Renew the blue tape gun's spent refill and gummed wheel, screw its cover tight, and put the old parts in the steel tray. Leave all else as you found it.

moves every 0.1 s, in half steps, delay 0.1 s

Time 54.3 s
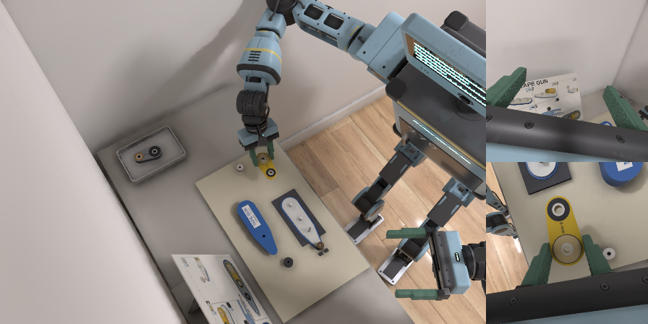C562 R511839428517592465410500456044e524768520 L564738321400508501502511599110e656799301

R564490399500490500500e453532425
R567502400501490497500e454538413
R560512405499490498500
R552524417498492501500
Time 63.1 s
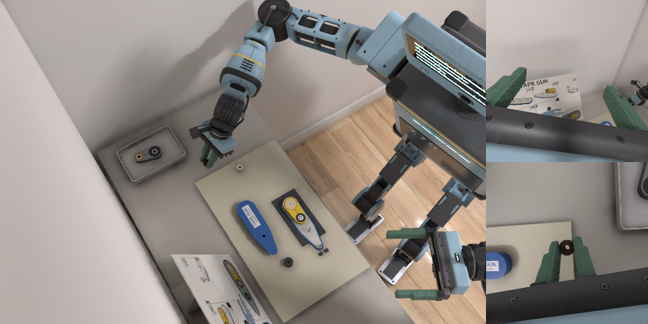C562 R463833427465589472437500578020e517773510 L564738321400508501502511599110e656798301

R397504573501528502500
R398506575501528502500
R410524567501524502500
R427550553501518502500
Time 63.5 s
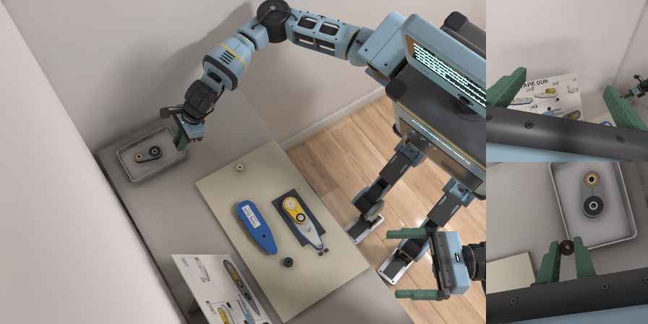C562 R441835442460589480455500589020e516773509 L564738321400507501502511599110e656799301

R453564532501512502500
R480560514
R498542501
R502518499
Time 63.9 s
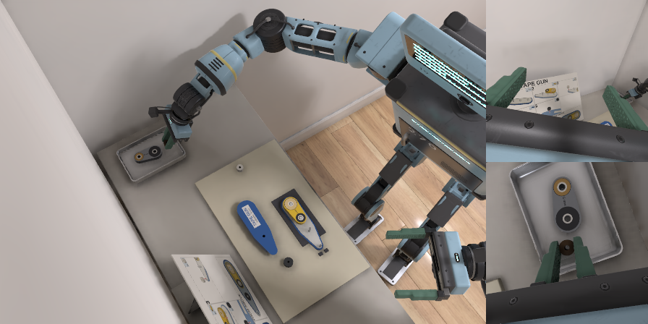C562 R432847448458589483461500592020e514777504 L564738321400508501502511599110e656799301

R502504499
hold
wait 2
R500514500
R500526500
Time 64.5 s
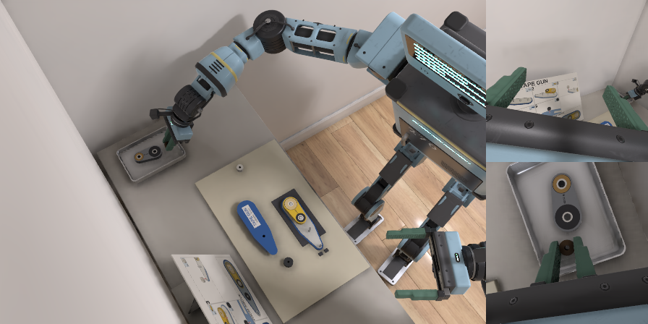C562 R433848448458589483461500592020e514778503 L564738321400508501502511599110e656799301

R500532500
R500528500
R500518500
hold
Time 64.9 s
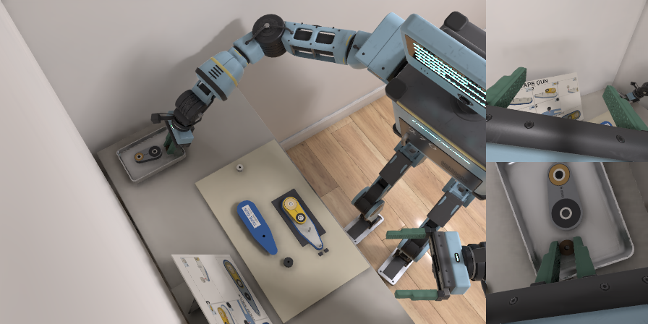C562 R433855448458589482461500592020e514781502 L564738321400508501502511599110e656799301

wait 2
R500504500
R500510500
R500512500
R500500500
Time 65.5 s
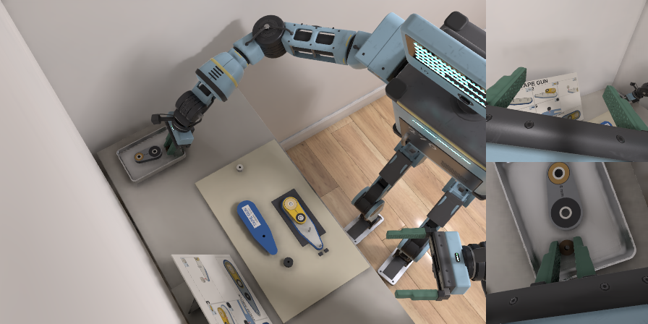C562 R433855448458589482461500592020e514781501 L564738321400507501502511599110e656799301

hold
hold
hold
hold
hold
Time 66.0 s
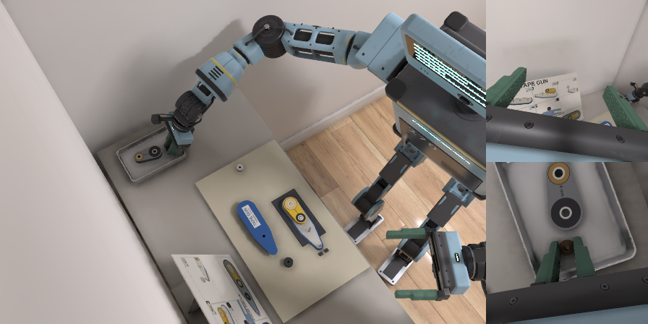C562 R433855448458589482461500592020e514781501 L564738321400508501502511599110e656799301

R500500500499500498514
hold
R500500500
hold
